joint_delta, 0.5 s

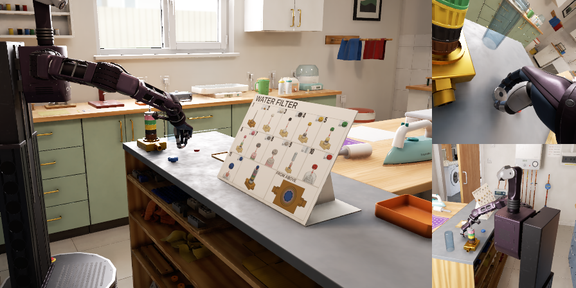R joints 84 42 -113 72 126 -35 -51, 572 -168 25, 0 0 -100, 51 86 0, 23, tips 12 22 104, 20 58 105, 5 56 105, -9 36 47, -19 36 43. Torso joints 722. Base. Camera 447 -1765 419, 16 96 -24, 99 -17 -1

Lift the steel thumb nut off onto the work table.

R481494508487500505489487t500500500i500501500m500501500r500500500l500500500 B500500500
